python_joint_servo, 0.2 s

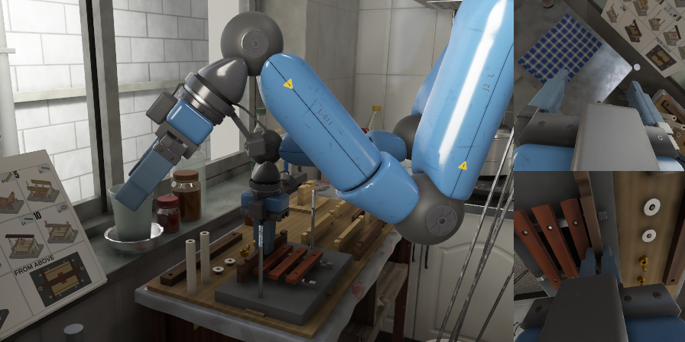R joints -30 21 73 0 -93 -57, 495 34 81, 1 0 -100, 100 -4 1, 11. L joints 31 8 131 -1 -99 0, 475 465 335, 55 34 -76, 53 -85 0, 94. Torso joints 800. Base. Camera 97 915 496, 42 -88 -24, -90 -43 1
right.servo_j([-0.531, 0.363, 1.271, -0.001, -1.628, -0.995])
right.gripper.move(0.011)
left.servo_j([0.542, 0.136, 2.286, -0.013, -1.720, 0.002])
left.gripper.move(0.094)
torso.move(0.800)
base.move(0.000, 0.000, 0.000)

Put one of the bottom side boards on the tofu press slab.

right.servo_j([-0.533, 0.362, 1.260, -0.002, -1.617, -0.995])
right.gripper.move(0.000)
